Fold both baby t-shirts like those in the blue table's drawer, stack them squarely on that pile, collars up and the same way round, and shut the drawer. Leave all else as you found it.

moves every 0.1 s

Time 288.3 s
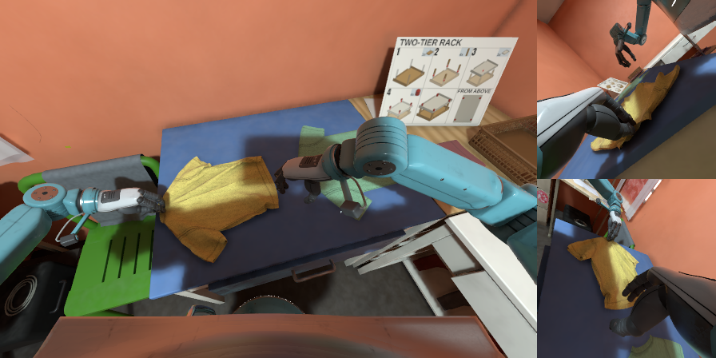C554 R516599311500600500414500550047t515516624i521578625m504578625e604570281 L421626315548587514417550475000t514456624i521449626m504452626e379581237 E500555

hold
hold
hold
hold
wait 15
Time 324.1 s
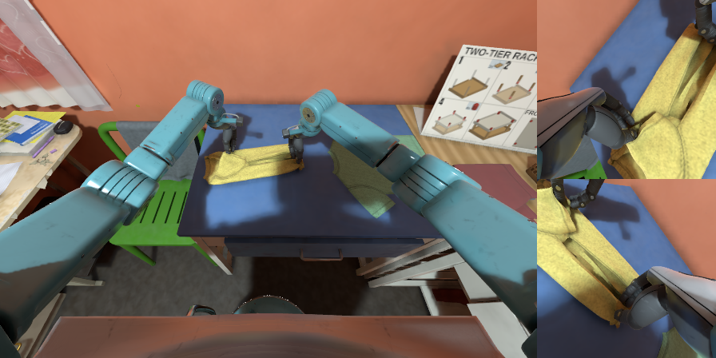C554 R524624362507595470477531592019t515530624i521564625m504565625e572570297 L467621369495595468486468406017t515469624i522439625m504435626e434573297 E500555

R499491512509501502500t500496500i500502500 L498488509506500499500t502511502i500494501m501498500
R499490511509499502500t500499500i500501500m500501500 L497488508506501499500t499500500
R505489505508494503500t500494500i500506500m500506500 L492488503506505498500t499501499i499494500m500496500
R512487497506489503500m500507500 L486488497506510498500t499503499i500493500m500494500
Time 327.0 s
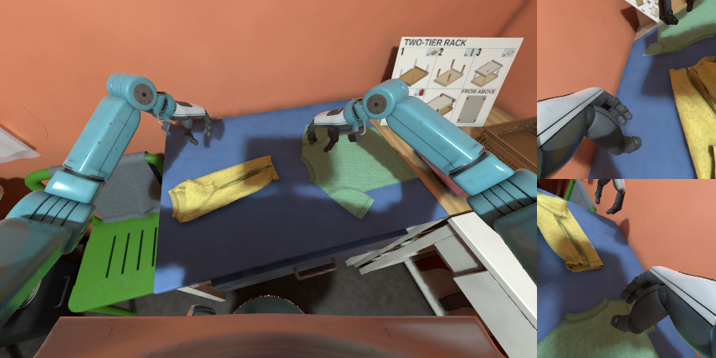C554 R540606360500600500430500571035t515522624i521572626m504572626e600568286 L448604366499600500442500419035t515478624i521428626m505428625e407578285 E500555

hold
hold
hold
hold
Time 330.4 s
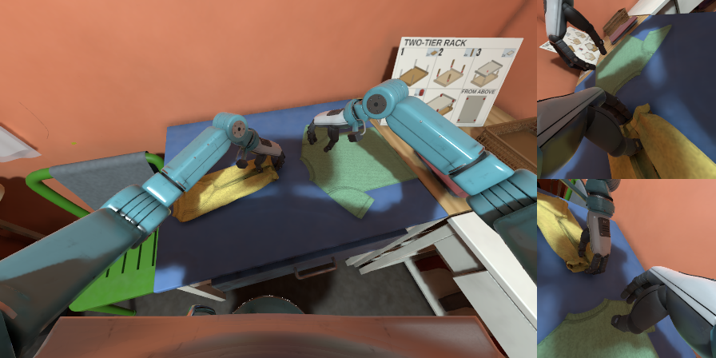C554 R540606360500600500430500571035t515522624i521572626m504572626e600568286 L501628353497600499407497463042t515482624i521425625m505425625e437583290 E500555

L497502499t502482497i499511498m500505499
L496502499t502472492i499519495m500509497
Lt503470489i499520494m500512496
L498500499t502478491i500515495m500511497
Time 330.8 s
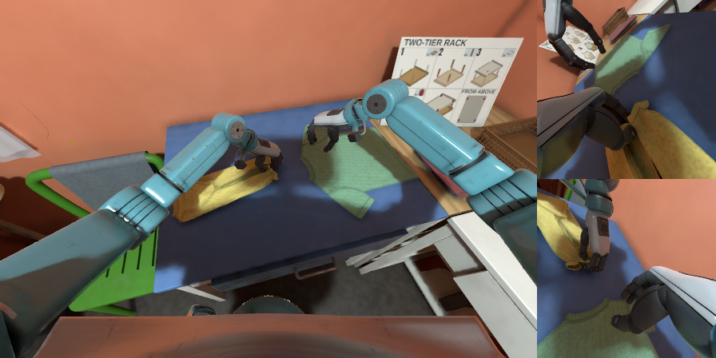C554 R540606360500600500430500571035t515522624i521572626m504572626e600568286 L500629353497600499407496463004t517457618i520441621m505434623e436584289 E500555

L498499499t501489496i500509498m500507499
L498500499t501491497
L498501499t501492498m500503501
L497501499i500510498m500504501
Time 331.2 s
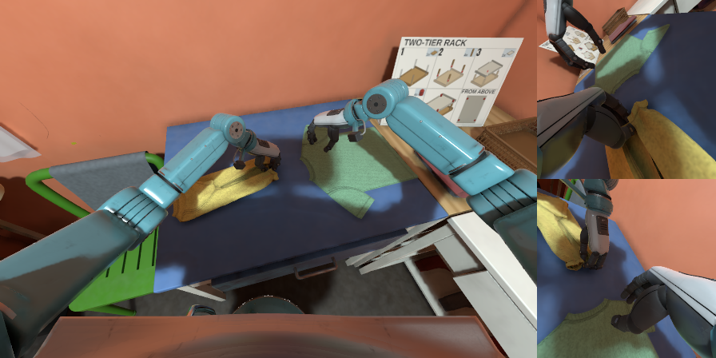C554 R540606360500600500430500571035t515522624i521572626m504572626e600568286 L499629352497600499407496463000t517455619i521441623m504439623e435584289 E500555

L497500499t500493498m500504500
L497501499t501490496i499512496m500505498
L496501498t502481491i499518493m500508497
L496501498t502480490m500508497
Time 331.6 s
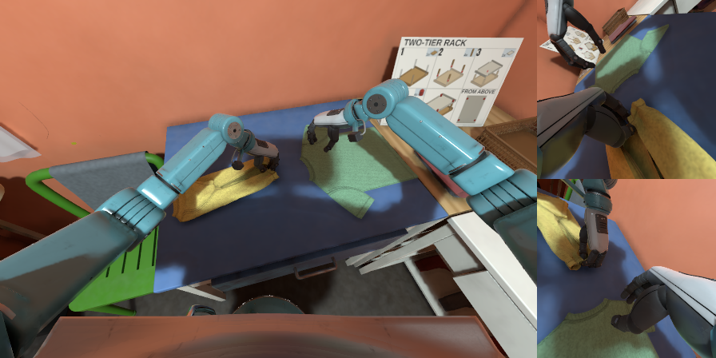C554 R540606360500600500430500571035t515522624i521572626m504572626e600568286 L498628352497600499407497463000t517455620i521442624m504442623e434584289 E500555

L497501499t502480490i499519492m500508497
Lt501479489i497520491m500507497
Lm500506497
L499501500t501479489m501506498
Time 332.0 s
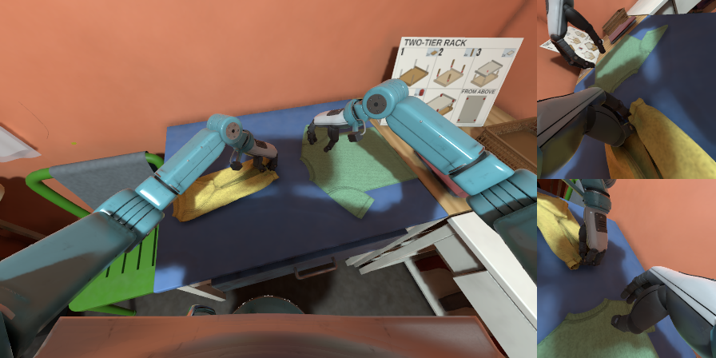C554 R540606360500600500430500571035t515522624i521572626m504572626e600568286 L497628352497600499407497463000t517454620i523442624m504445622e434585289 E500555

Li498521491
hold
Lm500506498
hold
Lt505479489i503522490
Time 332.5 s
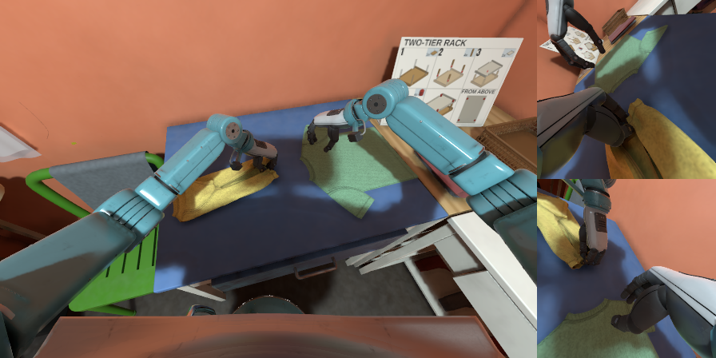C554 R540606360500600500430500571035t515522624i521572626m504572626e600568286 L497628351497600499407496463000t513453620i517442625m504447623e434585289 E500555

hold
Lt505478489
Lm501506497
hold
L500498500499500502500i501523490
L500491500497500506500m500507497
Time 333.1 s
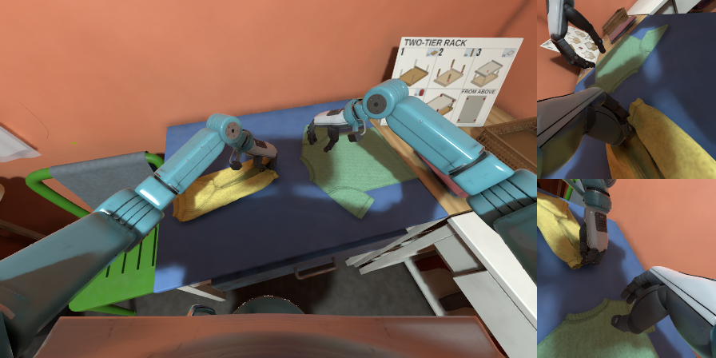C554 R540606360500600500430500571035t515522624i521572626m504572626e600568286 L497628352496600498407495463000t515453620i519442625m504446623e434584289 E500555

L500483500496500509500
L500479499496500511500t504478488
L500481499496500510500t504477488i500523489m501508496
L500489500
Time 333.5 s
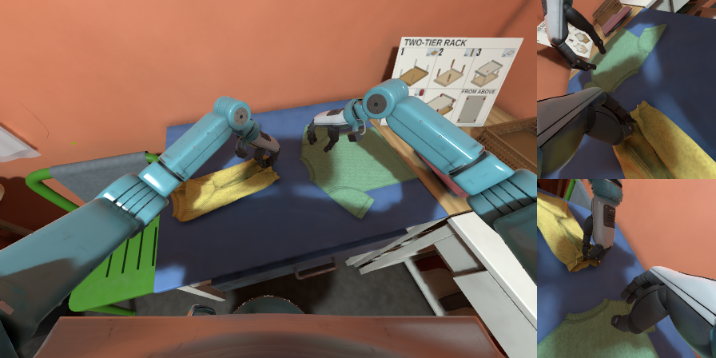C554 R540606360500600500430500571035t515522624i521572626m504572626e600568286 L496621351482598493409481463000t515453621i520442625m504446623e437578294 E500555

hold
hold
hold
hold
L502506501501500497500
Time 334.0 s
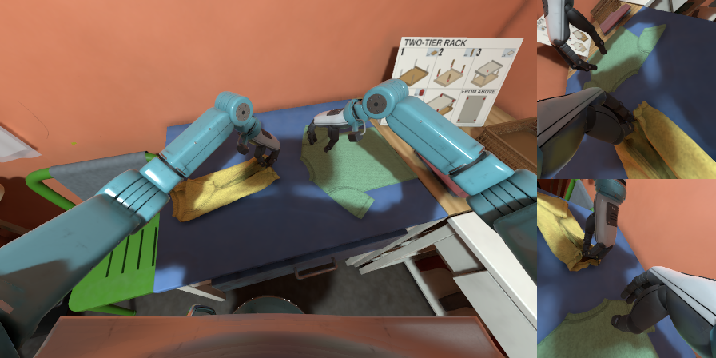C554 R540606360500600500430500571035t515522624i521572626m504572626e600568286 L496620351481598492409479464000t515452621i522443625m505446623e438577294 E500555

L504512502503500494500
L504515502503500492500
L504513502503500493500i497522490
L503508502502500495500t503487493i497516493m500503498
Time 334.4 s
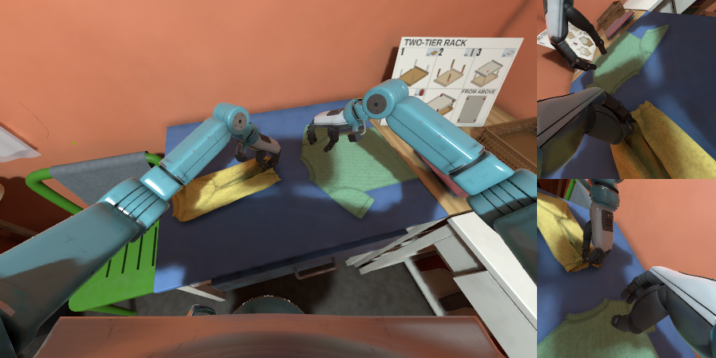C554 R540606360500600500430500571035t515522624i521572626m504572626e600568286 L498625352490599496408489463000t515452621i522443625m505446623e437581292 E500555

L503502501t501501500i498506497m500499500
L503498501500500501500t500517504i500493500m500489502
L503497501500500503500t501514504i501497500m500494502
L503497501499500503500t501519503i500492500m500490501
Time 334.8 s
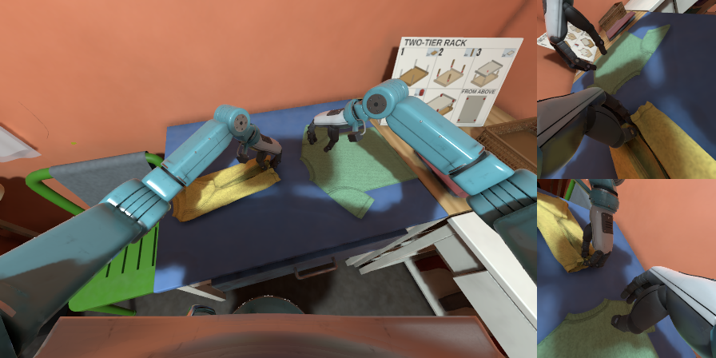C554 R540606360500600500430500571035t515522624i521572626m504572626e600568286 L499625353490599496408489463010t515464624i521439625m504439625e438581292 E500555

L503498501499500503500t500507501i500497500m500497500
L503498501499500503500t500507500i500493500m500493500
L502497501499500503500t500501500i500498501m500498500
L503497501499500502500t500506500i500493500m500494500
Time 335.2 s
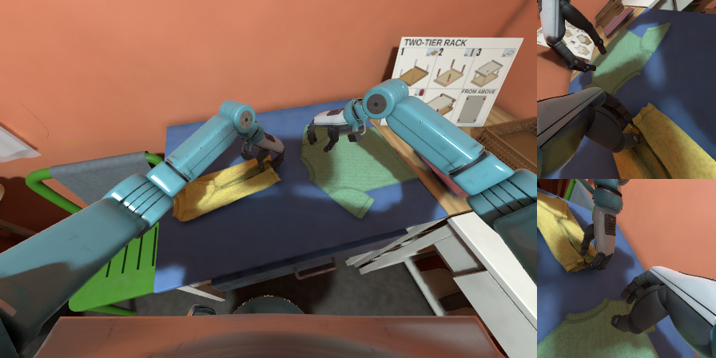C554 R540606360500600500430500571035t515522624i521572626m504572626e600568286 L500624353486599495408486463024t515473624i521434625m504433625e440579293 E500555

L503498501499500502500t500509500i500491500m500492500
L502498501499500502500m500492500
L500499501
hold
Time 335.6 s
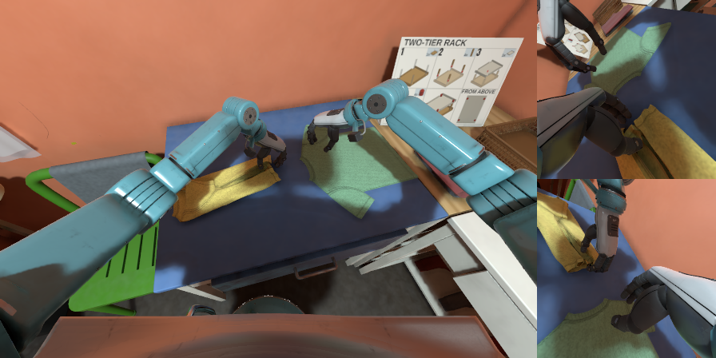C554 R540606360500600500430500571035t515522624i521572626m504572626e600568286 L501623353484598493409482463042t515481624i521424625m504425625e442577294 E500555

hold
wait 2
L501503501499500502500
L501507502498500504500
L501508502498500505500
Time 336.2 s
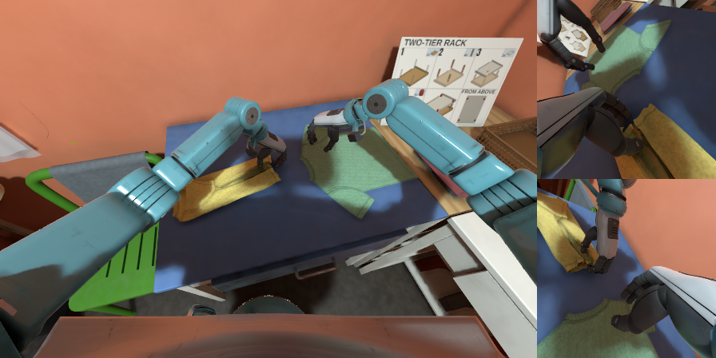C554 R540606360500600500430500571035t515522624i521572626m504572626e600568286 L501625354481598492409479464043t515482624i521424625m504424625e444576295 E500555

L500508502498500505500t500498500i500502500m500502500
L499505501499500504500t500495500m500501500
L498502499t500497500m500502500
L497501498t500497500i500502500
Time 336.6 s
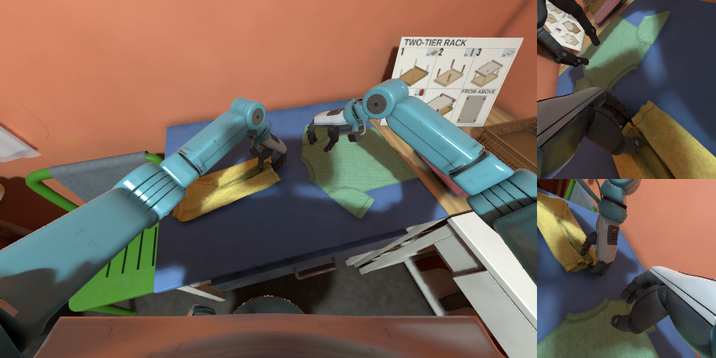C554 R540606360500600500430500571035t515522624i521572626m504572626e600568286 L501627354476597490410474464038t515479624i521426625m504425625e446574296 E500555

L496501498t501490498i500506499m500504499
L495501499t501481495i499512497m500507498
L496501499t501480494i499513497m500508498
L497500499t502477492i499516496m500510498
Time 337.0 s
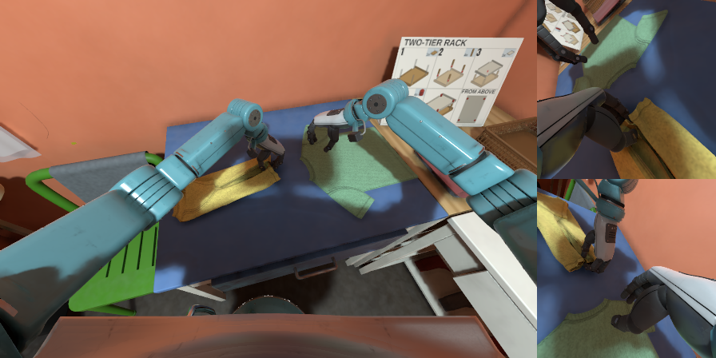C554 R540606360500600500430500571035t515522624i521572626m504572626e600568286 L499627353476597491410474464012t516462620i520437623m504432623e445575295 E500555

L497500498t502482493i500513496m500509498
L496501498t501489497i500509498m500507499
L496501499t501492498
L496501499t500495499i500508499m500502501
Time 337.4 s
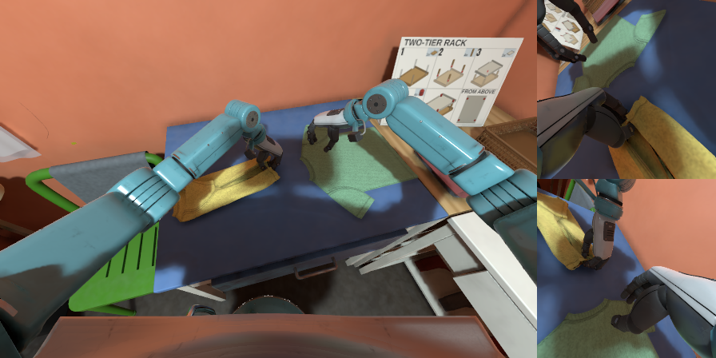C554 R540606360500600500430500571035t515522624i521572626m504572626e600568286 L497627353476597491410474464000t517455619i521441623m504441622e443576295 E500555

L497501498t500497500i500507499
L497501498t500500501i500505499
L497500499t499502501i500503499m500500501
L497500499t499503501i500502500
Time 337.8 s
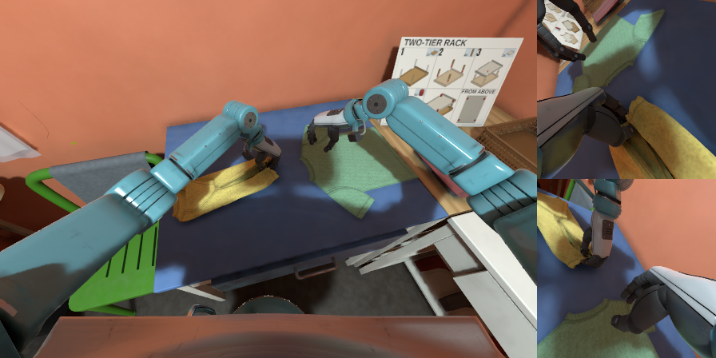C554 R540606360500600500430500571035t515522624i521572626m504572626e600568286 L496627352476597491410474464000t516457621i521442624m504442623e442577294 E500555

Lt500504501i500500501m500499501
Lt500504502i500499501m500499501
Lt500504502
Li500499500
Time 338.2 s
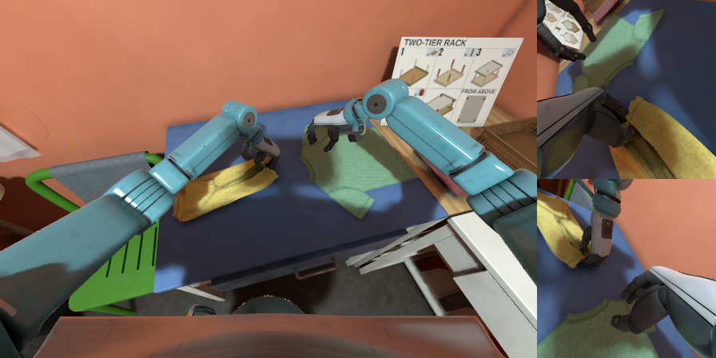C554 R540606360500600500430500571035t515522624i521572626m504572626e600568286 L496627352476597491410474464006t515462624i521442625m504441625e441577294 E500555

hold
Lt500501500
Lt500493498i500504499m500502500
Lt502482493i499511496m500506498
Lt503472487i499518492m500509496
Lt504473486i499518492m500509496
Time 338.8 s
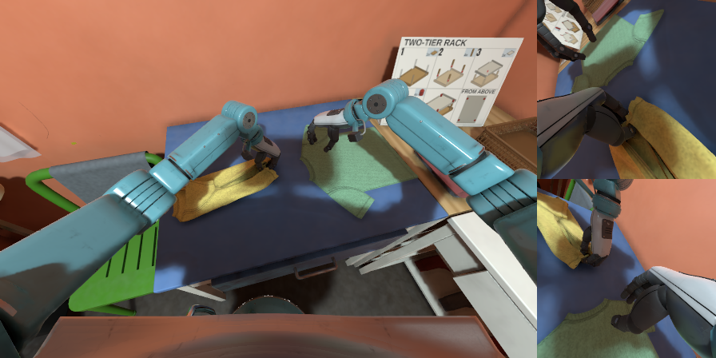C554 R540606360500600500430500571035t515522624i521572626m504572626e600568286 L496627352476597491410474464000t515457622i521444624m504446623e441577294 E500555

L500496500
L500489500499500502500t504474486i499519491
L500484500498500503500t504474486i499520491m501506498
L500482500498500503500t504474486
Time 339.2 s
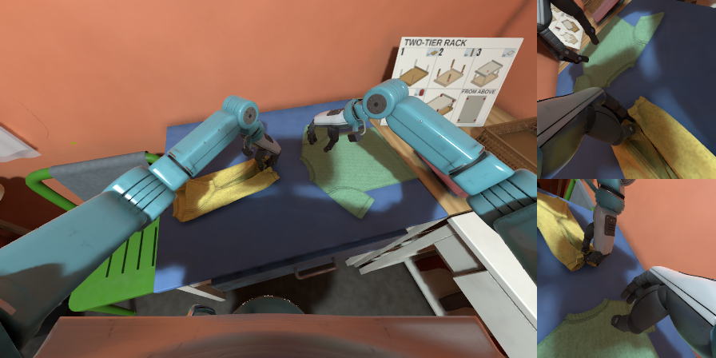C554 R540606360500600500430500571035t515522624i521572626m504572626e600568286 L495624352474596489411471464000t516456622i522444624m504448622e442576295 E500555

L500486500499500503500i498521491
L500492500t504474486i495517492m500506497
Li496517492
Lm500507497
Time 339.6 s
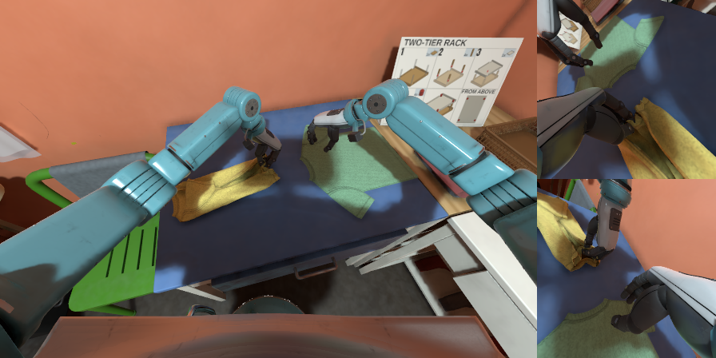C554 R540606360500600500430500571035t515522624i521572626m504572626e600568286 L495620352471595489412469465000t515453621i524449623m504447623e442574297 E500555

hold
Lt505476487
Li496516492m501509496
hold
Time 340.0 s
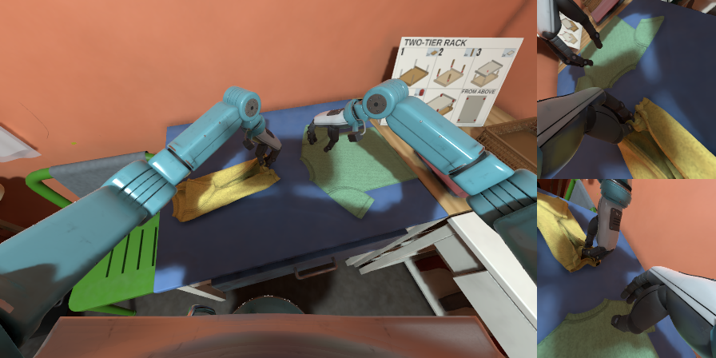C554 R540606360500600500430500571035t515522624i521572626m504572626e600568286 L495620352471595488412469465000t514452621i523448624m504447624e442574297 E500555

hold
Li498519490
hold
hold
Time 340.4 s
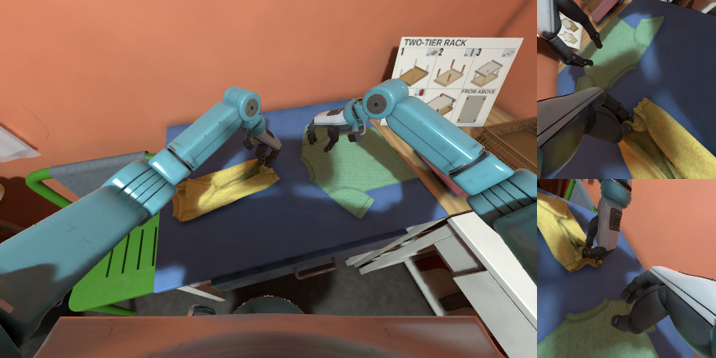C554 R540606360500600500430500571035t515522624i521572626m504572626e600568286 L495620352471595488412469465000t512453621i522450623m505444626e442574297 E500555

Lt507475486
Li497516492
Li497515492
hold
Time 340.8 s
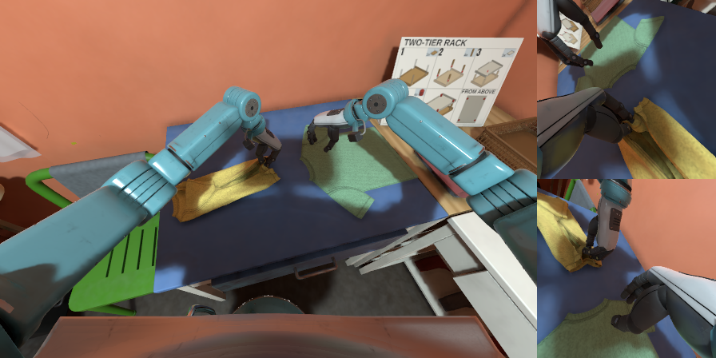C554 R540606360500600500430500571035t515522624i521572626m504572626e600568286 L495620352471595489412469465000t511451621i522451623m505443626e442574297 E500555

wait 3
Lt508477487
Lm500514492
hold
L499497499
L496489497
L494482496
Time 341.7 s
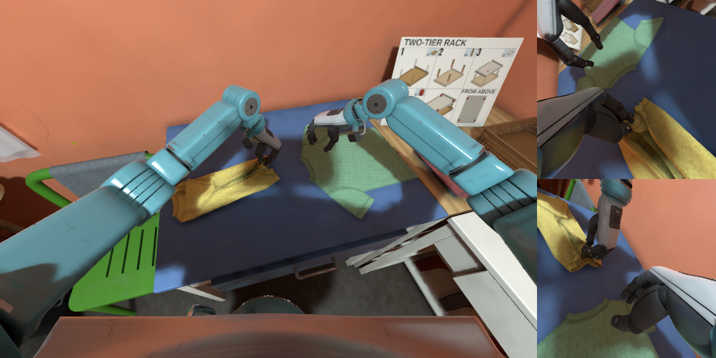C554 R540606360500600500430500571035t515522624i521572626m504572626e600568286 L495618351471595489412469465000t511451621i522451623m505442627e441574297 E500555

L493480495
L491480494500500499500
L487481493501500497500
L483482492502500495500
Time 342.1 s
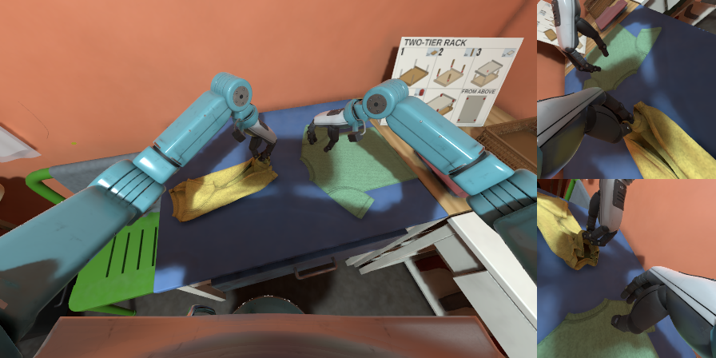C554 R540606360500600500430500571035t515522624i521572626m504572626e600568286 L491610349473596490411471464000t511451621i522451623m505442627e435574297 E500555

L482483492502500494500
L481483492502500494500
L482483492502500494500
L481485492502500494500
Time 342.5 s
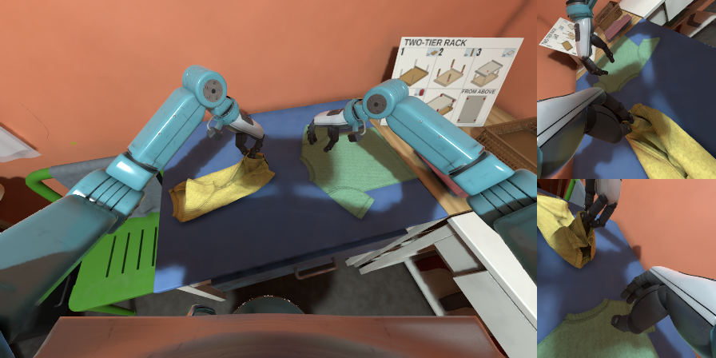C554 R540606360500600500430500571035t515522624i521572626m504572626e600568286 L484603346482598493409480464000t511451620i522451623m505442627e426576293 E500555

L478489491502499493500
L476492490502499493500
L475493489503499493500
L475494489503499493500
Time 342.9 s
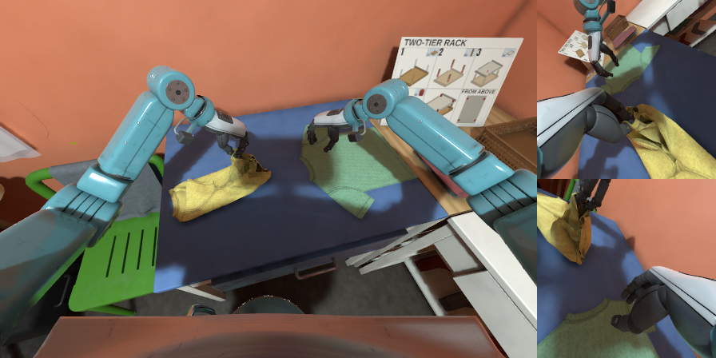C554 R540606360500600500430500571035t515522624i521572626m504572626e600568286 L474599342492600497408491462000t511451620i522451623m505442627e415580288 E500555

L475494489503499493500
L480495491502500494500
L489497496
hold
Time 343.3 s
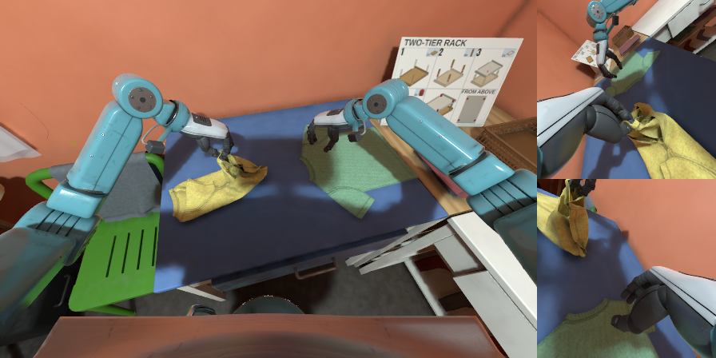C554 R540606360500600500430500571035t515522624i521572626m504572626e600568286 L467597339500600500408500461000t511451620i522451623m505442627e407582281 E500555

hold
hold
hold
hold
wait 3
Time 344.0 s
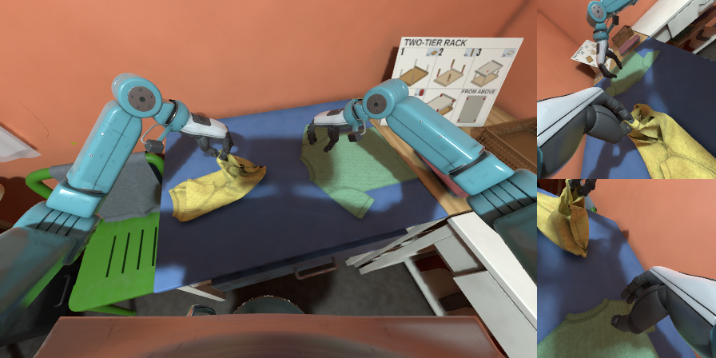C554 R540606360500600500430500571035t515522624i521572626m504572626e600568286 L467597339500600500408500461000t511451620i522451623m505442627e407582281 E500555

L510503504499500503500
L520505508497500506500
L526506511497500507500
L525506511497501507500
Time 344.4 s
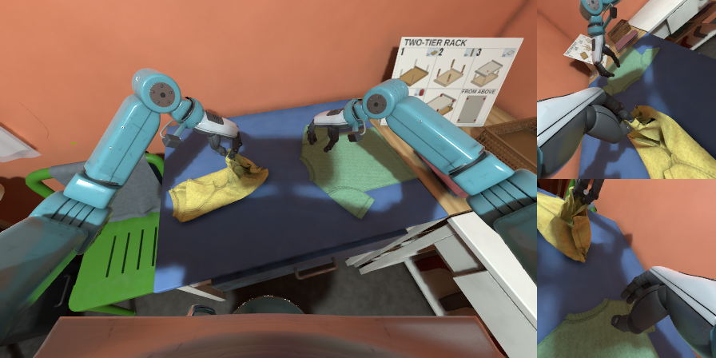C554 R540606360500600500430500571035t515522624i521572626m504572626e599568286 L473598341493600497408492462000t511451620i522451623m505442627e413580287 E500555

L525507511497501507500
L524507511497501507500
L522511510498500507500
L520515508498500506500
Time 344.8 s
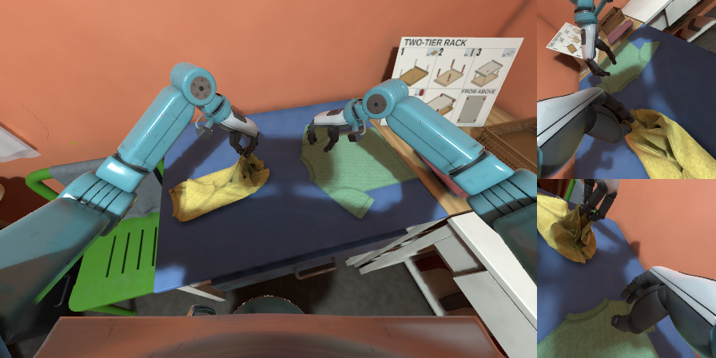C554 R540606360500600500430500571035t515522624i521572626m504572626e600568286 L482601345484598493409482463000t511451620i522451623m505442626e424576293 E500555

L518517508498500506500
L518517508498500506500
L518517508498500506500
L518518508498500505500
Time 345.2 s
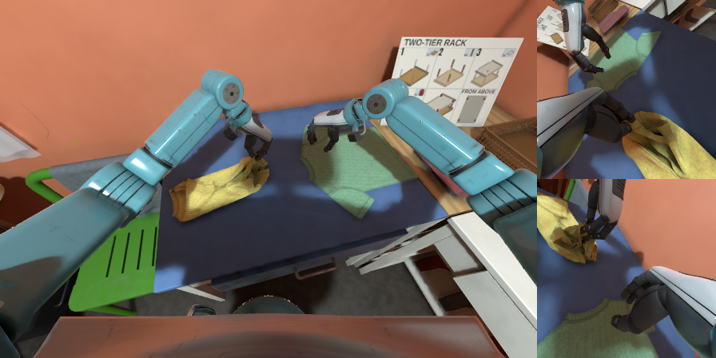C554 R540606360500600500430500571035t515522624i521572626m504572626e600568286 L490609349474596489411472464000t511451620i522451623m505442626e434574296 E500555

L516520507499500504500
L515522508500500503500
L514523507500500502500
L514523507500500502500
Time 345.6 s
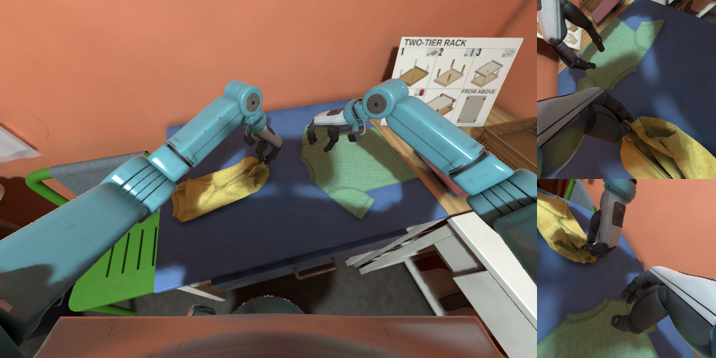C554 R540606360500600500430500571035t515522624i521572626m504572626e600568286 L496618352469594487412467465000t511450620i522451623m505442627e444572298 E500555

L512524506e516494502
L509522504e510494502
L504514502e504498501
hold
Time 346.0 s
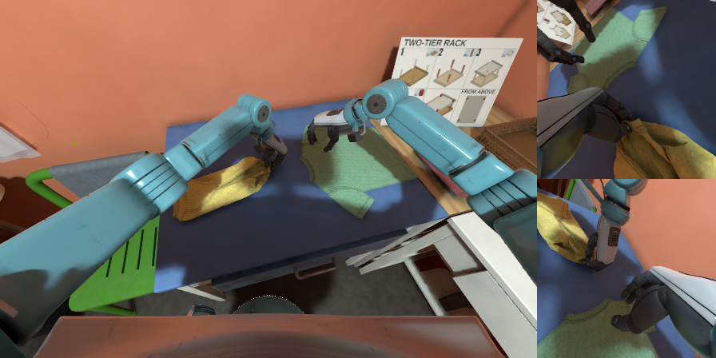C554 R540606360500600500430500571035t515522624i521572626m504572626e600568286 L500626353468594487413465465000t511450620i522451623m505442627e449570298 E500555

hold
hold
hold
Lt507481490i498512494m500513494
Lt506495497i498502498m499506496
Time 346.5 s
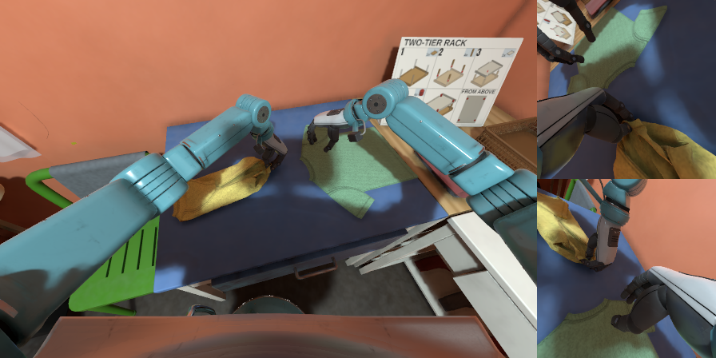C554 R540606360500600500430500571035t515522624i521572626m504572626e600568286 L500626353468594488413466465000t511450620i524453622m505442627e449570298 E500555

Lt504513503i498490502m499498498
Lt504519504i498485503m499495499
Lt506522505i499484503m500495499
hold
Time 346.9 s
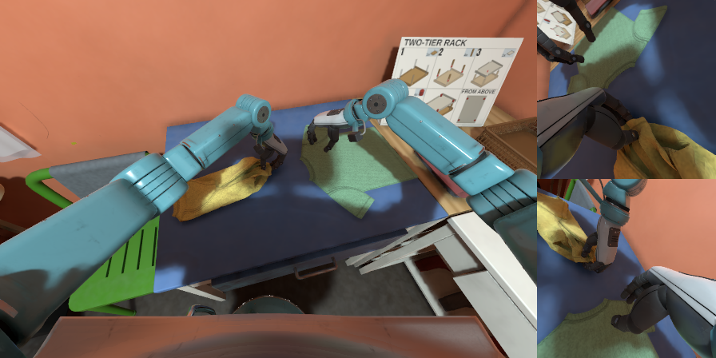C554 R540606360500600500430500571035t515522624i521572626m504572626e600568286 L500626353468594488413466465017t516469624i521437625m504437625e448570298 E500555

Lt500504501i499497501m500499500
Lt499499500i500501500
L502499501
L506497501
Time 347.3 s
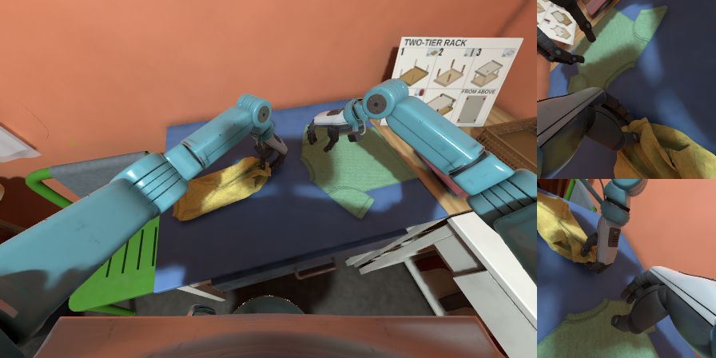C554 R540606360500600500430500571035t515522624i521572626m504572626e600568286 L500626354468594487413466465018t515470624i521437625m504437625e449570298 E500555

L509495502e507490504
L509494502e507488505
L505491503501498498500t500506500i500494500m500494500e498495503
L499485502503494493500e481506500
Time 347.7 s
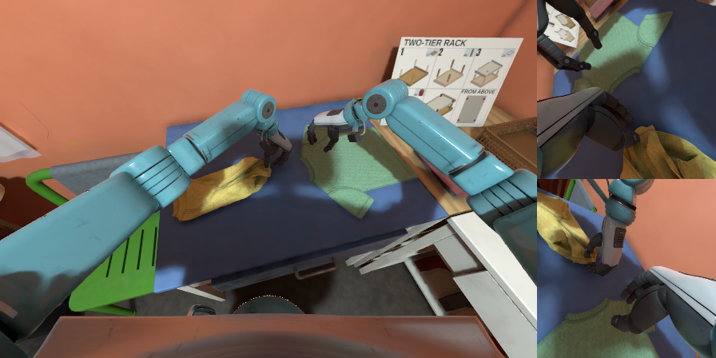C554 R540606360500600500430500571035t515522624i521572626m504572626e599568286 L503623355470595488413468463024t515473624i521434625m504434625e451567299 E500555

L493481503505491490500e468512498
L491479502506490489500
L493480502505491489500
L493480502505491489500
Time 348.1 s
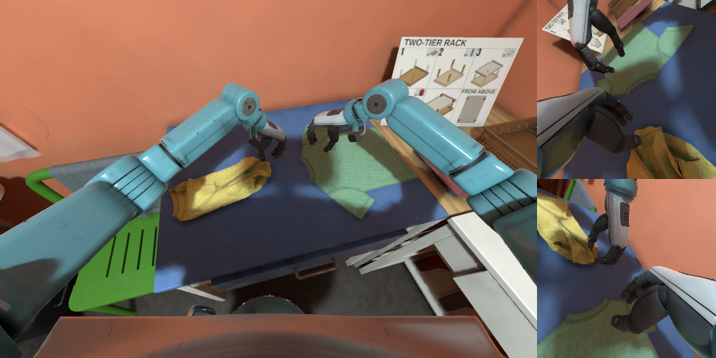C554 R540606360500600500430500571035t515522624i521572626m504572626e600568286 L501615356485599492415483451030t515475624i521431625m504431625e438571298 E500555

L487482503505489491500
L476485504505485493500
L469487506504483495500
L466488507504482496500
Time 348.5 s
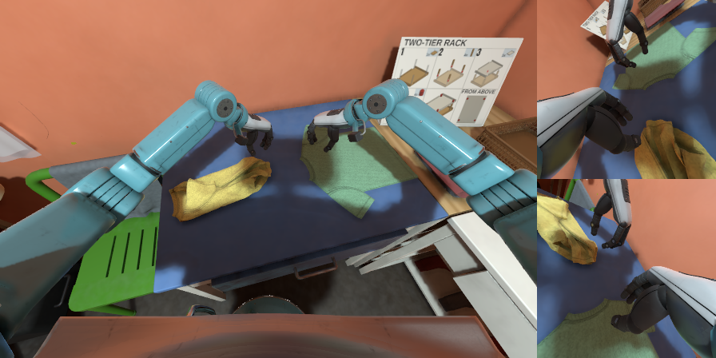C554 R540606360500600500430500571035t515522624i521572626m504572626e600568286 L491608358498600498427497431030t515476624i521431625m504431625e426575294 E500555

L473491505503486497500
L486496502501493498500
hold
hold
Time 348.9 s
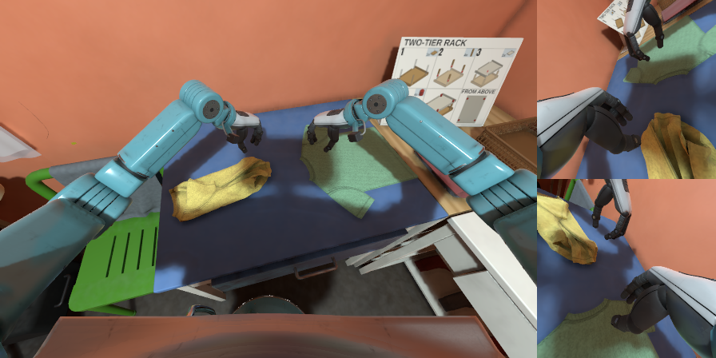C554 R540606360500600500430500571035t515522624i521572626m504572626e600568286 L486606359500600500434500425030t515476624i521431625m504431625e421577292 E500555

hold
R485502491498497497500t500501500i500499500m500499500 L493499501
R470504483496493494500t500505499i500496499m500498499 L486498502500502500500
R461505479495491493500t500502500i500498500m500498500 L481498503
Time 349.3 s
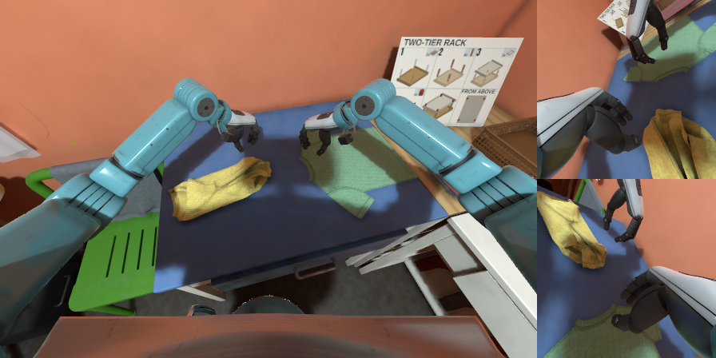C554 R535607356504600497427505568032t515524624i521570625m504571625e597568288 L483606359500600500433500425030t515476624i521431625m504431625e419576292 E500555

R461504479495492493500t500504500i500498500m500498500 L481498503500502500500
R462504478495492493500t500499500i500501500m500499500 L482498503500503500500
R463505478494492493500 L482497503500503500500
R463505478494491493500 L482497503500502500500
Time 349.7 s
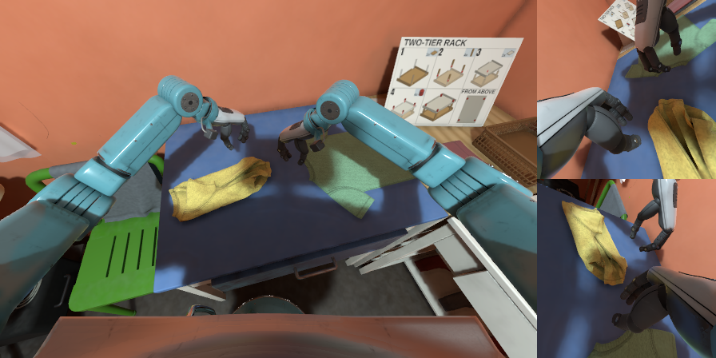C554 R519609347515599491420517558029t515525624i521570625m504569625e586568293 L476605361500600500431500428030t515476624i521431625m504431625e414575291 E500555

R463505479495492493500 L482498503500502500500
R462505479495492493500 L482498503500503500500
R464506480495492493500 L483498503
R473512489 L489498502
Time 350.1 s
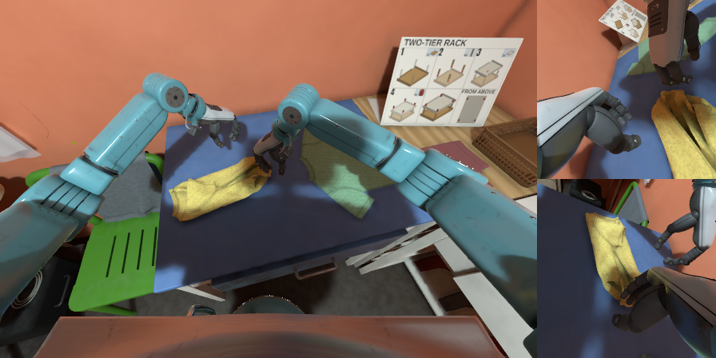C554 R503612338527595486416530546030t515524624i521570625m504569625e573568298 L468604362500600500428500430030t515476624i521431625m504431625e410574290 E500555

R484519499499498499500i500499500
R490523504
R491522505
R492519504500500500500
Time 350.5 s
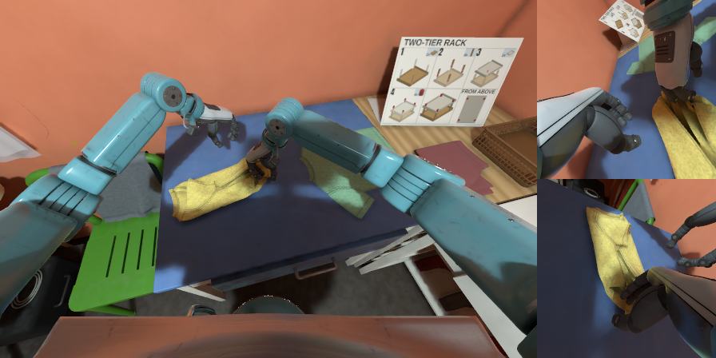C554 R498621339527595485416531545030t515524624i521569625m504569625e566570298 L467604362500600500428500430030t515476624i521431625m504431625e410574290 E500555

R495516503
R496514503
R498512503
R502507500
